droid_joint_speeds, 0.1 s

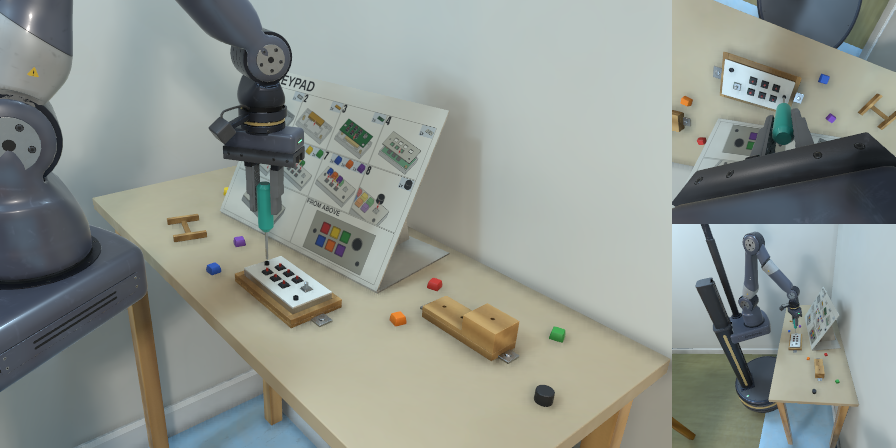R joints 36 25 114 0 41 134, 329 -190 933, 0 1 -100, -16 99 1, 24. Torso joints 533. Camera -389 -670 1308, 81 40 -43, 45 -89 1

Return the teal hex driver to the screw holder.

[0.19, -0.15, -0.22, -0.01, 0.38, -0.85, 1.00, 0.000]
